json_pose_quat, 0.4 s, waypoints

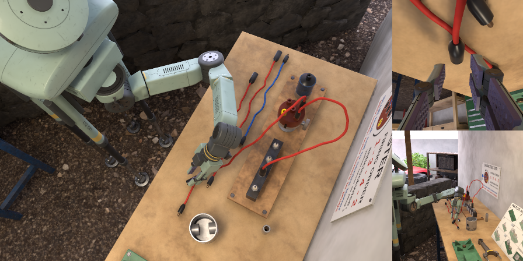R 607 -125 59, -31 -47 -83, 76 -64 9, 32. Camera 860 -307 1145, -28 28 -92, 87 48 -11
{"arm": {"position": [0.607, -0.125, 0.059], "rotation": [0.161, 0.871, 0.393, -0.248], "gripper": 0.032}}

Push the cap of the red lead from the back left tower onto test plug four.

{"arm": {"position": [0.611, -0.121, 0.029], "rotation": [0.151, 0.874, 0.403, -0.224]}}
